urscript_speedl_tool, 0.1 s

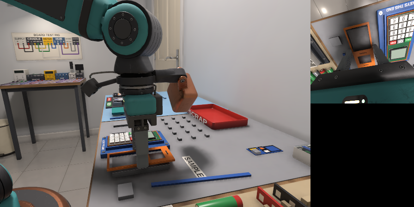R -35 179 329, 0 100 0, -23 0 97, 57. Camera 211, -1 24 97, 100 2 0

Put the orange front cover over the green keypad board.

speedl(in_tool([0.002, 0.158, -0.044, 0.00, 0.00, 0.00]), a=5)
rq_move(131)
